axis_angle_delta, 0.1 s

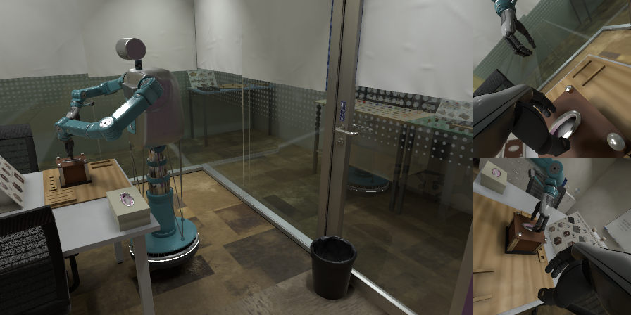R 419 -249 992, 0 0 -100, 70 71 0, 30, tips 15 25 124, 24 69 126, 7 70 125. L 475 7 910, 1 1 -100, -3 100 1, 53, tips 15 -13 125, 21 -81 126, 4 -81 126. Base. Camera 530 2005 1517, -45 -82 -34, -87 49 -2

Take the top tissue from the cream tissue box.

right position: 0.0 0.0 0.0; gripper: 3.0; thumb: 0.0 0.0 0.0
left position: -1.0 3.1 1.4; rotation: 0.03 0.04 1.00 5.8; gripper: 3.5; thumb: 0.0 -0.7 0.0; index: 0.0 0.7 0.0; middle: 0.0 0.7 0.0
